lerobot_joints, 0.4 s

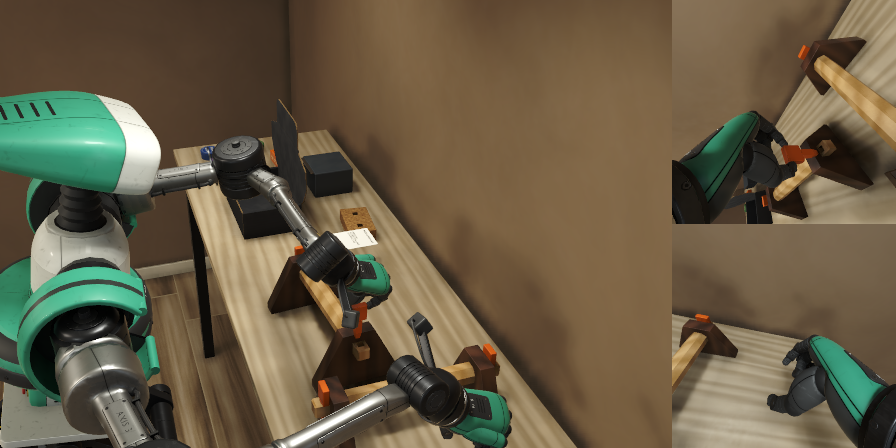R joints 101 84 -89 100 -91 51 -142, 556 -386 187, 8 37 -93, 97 -23 0, 34, tips 16 13 125, 15 80 125, 6 44 75, -10 40 66, -21 39 60. L joints 107 -3 -93 82 59 -110 72, 496 -60 196, -5 49 -87, -100 -7 2, 14, tips 15 -26 124, 15 -66 126, 7 -45 63, -11 -43 56, -22 -42 51. Torso joints 224. Base. Camera 122 -1108 1022, 26 82 -51, 95 -30 0
{"right_j1.pos": 101.4, "right_j2.pos": 84.1, "right_j3.pos": -89.4, "right_j4.pos": 100.1, "right_j5.pos": -91.4, "right_j6.pos": 51.3, "right_j7.pos": -142.4, "right_grip.pos": 35, "right_thumb_x.pos": 15.6, "right_thumb_y.pos": 13.0, "right_thumb_z.pos": 124.9, "right_index_x.pos": 14.8, "right_index_y.pos": 80.2, "right_index_z.pos": 125.4, "right_middle_x.pos": 6.0, "right_middle_y.pos": 43.6, "right_middle_z.pos": 74.7, "right_ring_x.pos": -9.9, "right_ring_y.pos": 39.9, "right_ring_z.pos": 66.2, "right_little_x.pos": -21.0, "right_little_y.pos": 38.7, "right_little_z.pos": 59.6, "left_j1.pos": 107.2, "left_j2.pos": -3.2, "left_j3.pos": -93.0, "left_j4.pos": 81.7, "left_j5.pos": 59.3, "left_j6.pos": -110.4, "left_j7.pos": 71.6, "left_grip.pos": 15, "left_thumb_x.pos": 15.4, "left_thumb_y.pos": -26.2, "left_thumb_z.pos": 124.4, "left_index_x.pos": 14.8, "left_index_y.pos": -65.9, "left_index_z.pos": 125.6, "left_middle_x.pos": 6.8, "left_middle_y.pos": -44.7, "left_middle_z.pos": 62.5, "left_ring_x.pos": -10.5, "left_ring_y.pos": -43.1, "left_ring_z.pos": 55.7, "left_little_x.pos": -22.1, "left_little_y.pos": -41.9, "left_little_z.pos": 51.0, "t1.pos": 224.0, "forward.pos": 0.0, "left.pos": 0.0, "turn_left.pos": 0.0}

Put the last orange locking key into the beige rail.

{"right_j1.pos": 101.4, "right_j2.pos": 84.0, "right_j3.pos": -89.4, "right_j4.pos": 100.1, "right_j5.pos": -91.4, "right_j6.pos": 51.3, "right_j7.pos": -142.4, "right_grip.pos": 36, "right_thumb_x.pos": 15.4, "right_thumb_y.pos": 13.1, "right_thumb_z.pos": 124.9, "right_index_x.pos": 14.8, "right_index_y.pos": 80.7, "right_index_z.pos": 125.6, "right_middle_x.pos": 6.0, "right_middle_y.pos": 43.6, "right_middle_z.pos": 74.5, "right_ring_x.pos": -10.0, "right_ring_y.pos": 40.5, "right_ring_z.pos": 65.8, "right_little_x.pos": -20.7, "right_little_y.pos": 38.6, "right_little_z.pos": 59.6, "left_j1.pos": 106.4, "left_j2.pos": -3.0, "left_j3.pos": -93.3, "left_j4.pos": 82.1, "left_j5.pos": 58.7, "left_j6.pos": -109.9, "left_j7.pos": 72.1, "left_grip.pos": 0, "left_thumb_x.pos": 16.4, "left_thumb_y.pos": -40.5, "left_thumb_z.pos": 120.9, "left_index_x.pos": 16.9, "left_index_y.pos": -51.4, "left_index_z.pos": 121.7, "left_middle_x.pos": 6.8, "left_middle_y.pos": -44.7, "left_middle_z.pos": 62.5, "left_ring_x.pos": -10.3, "left_ring_y.pos": -42.6, "left_ring_z.pos": 55.8, "left_little_x.pos": -21.5, "left_little_y.pos": -41.3, "left_little_z.pos": 51.1, "t1.pos": 224.1, "forward.pos": 0.0, "left.pos": 0.0, "turn_left.pos": 0.0}
